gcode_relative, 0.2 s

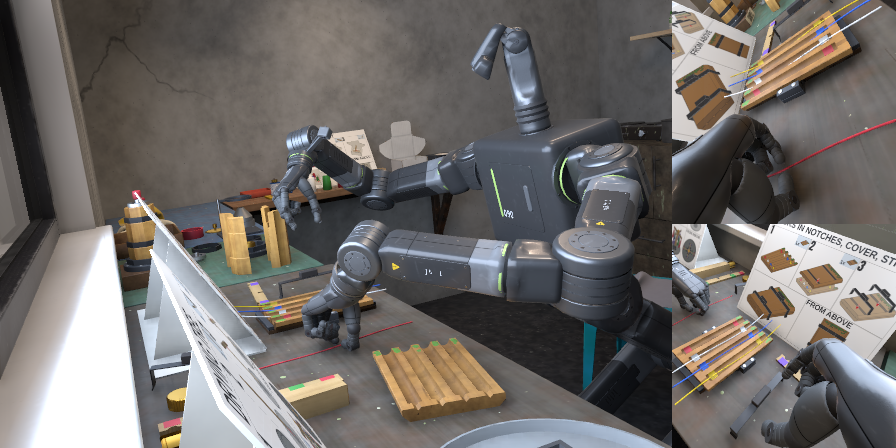R 506 -244 152, -18 38 -91, 90 43 0, 35, tips 15 12 124, 15 81 125, 6 43 74, -10 40 66, -21 39 59. L 559 145 -5, 3 -6 -100, -38 92 -6, 4, tips 18 -33 106, 18 -61 108, 6 -43 74, -10 -40 66, -21 -39 59. Base. Camera 793 1083 390, -26 -95 -18, -95 28 -12

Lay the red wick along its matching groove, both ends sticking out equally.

T1 G91 G1 X0.0 Y0.0 Z0.0 A0.0 B0.0 C0.0 S35.1
T2 G91 G1 X0.0 Y0.0 Z0.0 A0.0 B0.0 C0.0 S0.0
T2 M100 (thumb) 0.1 -2.3 0.1
T2 M100 (index) 0.5 2.5 -0.1
